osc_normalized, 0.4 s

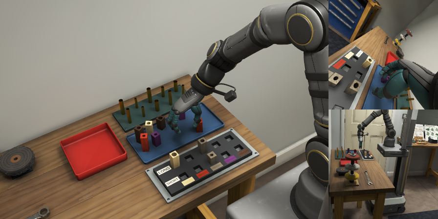R 425 128 914, -1 1 -100, 24 97 1, 35, tips 12 15 104, 20 63 105, 5 63 105. Base. Camera -247 513 1673, 67 -33 -67, -50 -86 -8

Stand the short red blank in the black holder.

[0.202, -0.316, -0.125, -0.011, -0.010, -0.260, 0.13, 0.000, 0.000, 0.000, 0.000, 0.000, 0.000, 0.000, 0.000, 0.000, 0.000, 0.000, 0.000]
